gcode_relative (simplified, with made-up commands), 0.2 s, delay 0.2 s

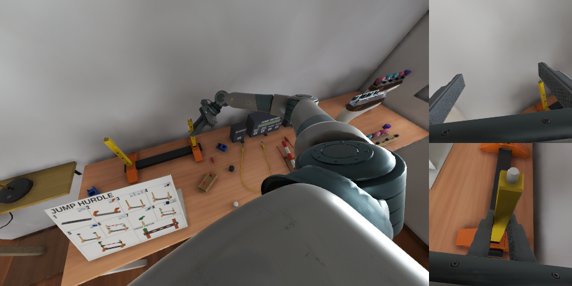R 633 -242 167, 17 69 -70, 97 -24 0, 22. L 454 492 617, 83 -54 -13, -55 -82 -16, 128. Base. Head -34 53. Camera 116 -41 782, 50 -34 -80, -56 -83 0

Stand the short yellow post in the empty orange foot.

T1 G91 G1 X-0.8 Y-1.0 Z-5.4 A0.0 B0.0 C0.0 S0.3
